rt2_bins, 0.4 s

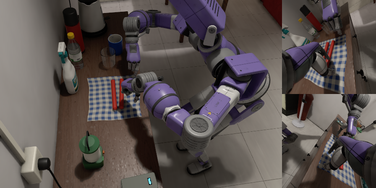R 398 -168 67, 7 -1 -100, 19 98 0, 25, tips 15 19 125, 15 74 125, 6 43 74, -10 40 66. L 461 -5 59, 5 0 -100, -38 92 -2, 25, tips 15 -19 124, 15 -75 126, 6 -43 74, -10 -40 66. Base. Camera 654 746 985, -20 -62 -76, -95 30 0

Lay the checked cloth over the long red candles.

0 131 135 124 128 128 128 188 128 128 128 128 128 128 128 128 128 128 128 128 116 153 127 131 126 46 190 128 128 128 128 128 128 128 128 128 128 128 128 128 128 128
